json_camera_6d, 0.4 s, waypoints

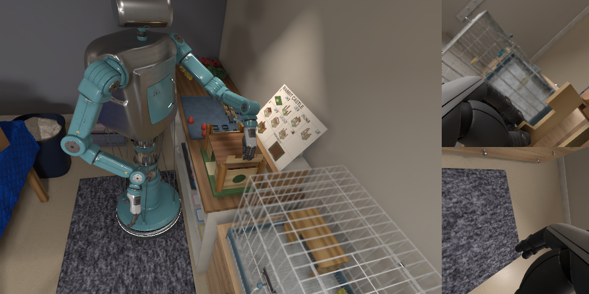R -453 321 1131, -68 53 51, 41 85 -34, 96, tips 15 -12 123, 21 106 124, 4 106 125. L 113 44 1080, -16 80 58, -26 -60 75, 1, tips 16 -39 124, 22 -54 125, 4 -55 125. Base. Camera 1774, 15 -74 -65
{"right": {"position": [-0.453, 0.321, 1.131], "rotation": [0.613, 0.022, 0.790, 0.406, 0.849, -0.338], "gripper": 0.096, "thumb": [0.015, -0.012, 0.123], "index": [0.021, 0.106, 0.124], "middle": [0.004, 0.106, 0.125]}, "left": {"position": [0.113, 0.044, 1.080], "rotation": [-0.952, 0.034, -0.304, -0.262, -0.604, 0.753], "gripper": 0.001, "thumb": [0.016, -0.039, 0.124], "index": [0.022, -0.054, 0.125], "middle": [0.004, -0.055, 0.125]}, "base": [0.000, 0.000, 0.000]}

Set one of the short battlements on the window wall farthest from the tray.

{"right": {"position": [-0.453, 0.321, 1.131], "rotation": [0.613, 0.022, 0.790, 0.406, 0.849, -0.338], "gripper": 0.096, "thumb": [0.015, -0.012, 0.123], "index": [0.021, 0.106, 0.124], "middle": [0.004, 0.106, 0.125]}, "left": {"position": [0.116, 0.048, 1.086], "rotation": [-0.954, 0.031, -0.299, -0.254, -0.613, 0.748], "gripper": 0.000, "thumb": [0.017, -0.057, 0.117], "index": [0.021, -0.044, 0.121], "middle": [0.004, -0.049, 0.122]}, "base": [0.000, 0.000, 0.000]}
